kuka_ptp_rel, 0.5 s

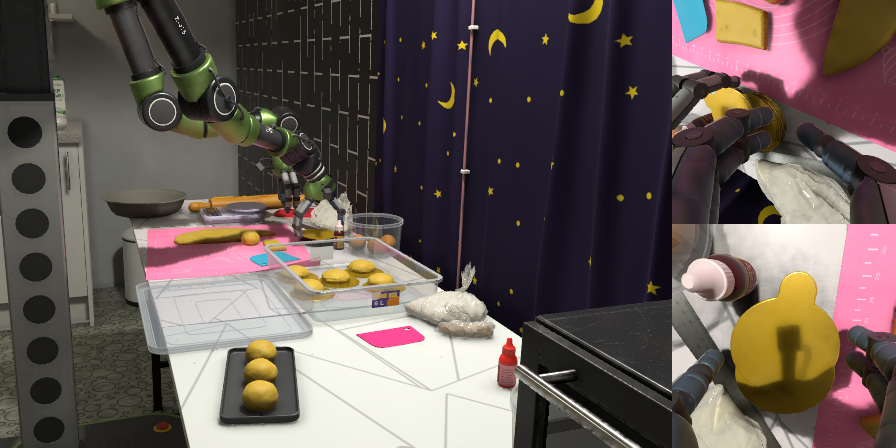R joints -35 28 45 -33 -44 -126, 581 83 788, 0 0 -100, -100 1 0, 104, tips 0 -61 146, 12 60 147, -12 60 147. L joints 2 11 80 -13 -91 -91, 533 201 837, 1 -46 -89, -3 89 -46, 20, tips 0 19 145, 12 -18 146, -12 -18 146. Torso joints 722. Base. Camera -53 -1649 1232, 36 91 -22, 93 -36 1

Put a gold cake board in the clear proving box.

R: PTP_REL {A1 0.01, A2 0.49, A3 -1.60, A4 -0.68, A5 0.92, A6 0.91}
R: GRIP(95.7)
R: SET_thumb({thumb_x 0.0, thumb_y 4.4, thumb_z -0.3})
R: SET_index({index_x 0.0, index_y -5.3, index_z -0.3})
R: SET_middle({middle_x 0.0, middle_y -5.3, middle_z -0.3})
L: GRIP(19.9)
